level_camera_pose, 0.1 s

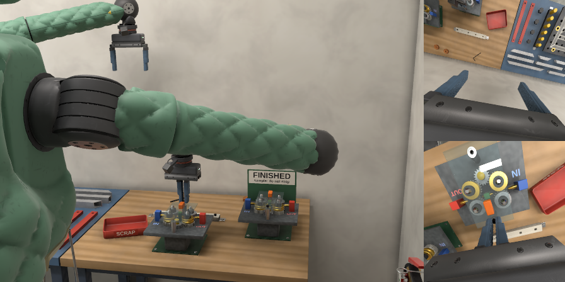R -108 587 1476, 0 100 0, -96 0 26, 8. L -304 179 1759, 0 100 0, -98 0 19, 110. Base. Camera 718, -1 26 97, 100 3 0
R473647619500600500404500526008 L424545690500600500402500519110 B500500500

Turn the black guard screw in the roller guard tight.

R473647619500600501428500569000
